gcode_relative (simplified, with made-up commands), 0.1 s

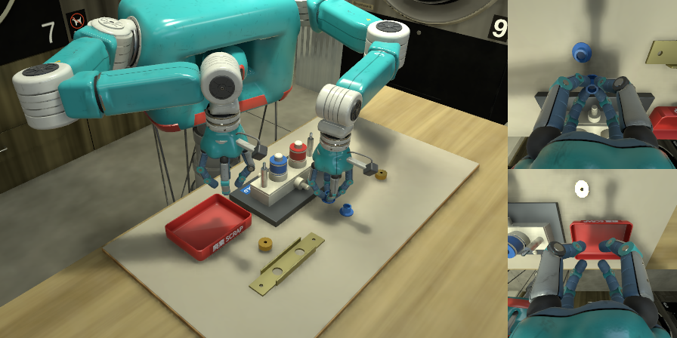R 465 -206 927, 0 0 -100, -50 -87 0, 30, tips 0 -22 124, 22 0 123, 0 22 123, -21 0 123. L 508 17 834, -1 1 -100, 87 -49 -1, 12, tips 0 12 123, 13 0 123, 0 -13 123, -13 0 123. Base. Camera 1110 -539 1477, -69 42 -58, 52 85 -1

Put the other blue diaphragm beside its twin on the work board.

T1 G91 G1 X0.0 Y0.0 Z0.0 A0.0 B0.0 C0.0 S30.3
T2 G91 G1 X5.6 Y-12.2 Z-5.0 A0.0 B0.0 C0.0 S0.0
